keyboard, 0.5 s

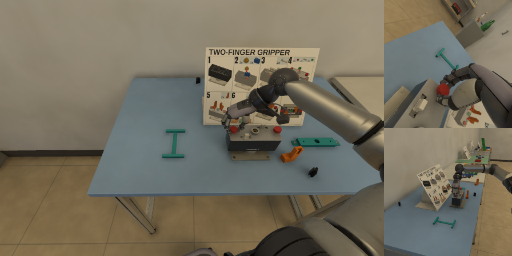R 140 426 368, 2 100 0, -100 2 7, 18, tips 11 24 104, 21 53 106, 5 54 105, -9 33 50. Base. Head -20 49. Camera 539, 0 75 66, 100 0 0

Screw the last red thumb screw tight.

> r1 e58 x15 ring 0 1 -1
